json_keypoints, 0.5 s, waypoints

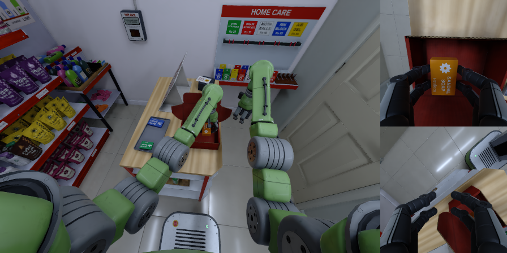R 600 -229 1058, 0 -1 -100, -76 65 -1, 28, tips 19 -22 147, 18 22 146, -18 22 146, -18 -22 146. L 581 -53 966, 0 0 -100, 1 100 0, 45, tips 19 30 146, 18 -30 146, -18 -30 146, -18 31 146. Base. Head 5 52. Camera 110 4 1576, 62 5 -79, 8 -100 0
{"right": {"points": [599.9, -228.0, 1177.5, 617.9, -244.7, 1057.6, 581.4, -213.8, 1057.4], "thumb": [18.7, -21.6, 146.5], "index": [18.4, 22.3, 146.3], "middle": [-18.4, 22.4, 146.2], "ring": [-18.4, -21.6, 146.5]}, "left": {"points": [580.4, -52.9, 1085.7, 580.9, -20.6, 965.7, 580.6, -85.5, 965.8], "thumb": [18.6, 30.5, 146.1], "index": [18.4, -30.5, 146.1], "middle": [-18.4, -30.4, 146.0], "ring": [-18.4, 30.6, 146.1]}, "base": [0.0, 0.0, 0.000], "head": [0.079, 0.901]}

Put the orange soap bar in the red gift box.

{"right": {"points": [600.0, -227.9, 1177.5, 618.0, -244.8, 1057.7, 581.4, -213.8, 1057.4], "thumb": [18.7, -20.9, 146.4], "index": [18.4, 22.7, 146.6], "middle": [-18.4, 23.1, 146.4], "ring": [-18.4, -21.1, 146.6]}, "left": {"points": [580.0, -52.1, 1013.6, 580.3, -27.1, 893.6, 580.0, -77.3, 893.6], "thumb": [18.6, 23.0, 144.4], "index": [18.4, -19.1, 143.6], "middle": [-18.4, -19.2, 143.2], "ring": [-18.4, 19.0, 143.4]}, "base": [0.0, -0.2, 0.000]}
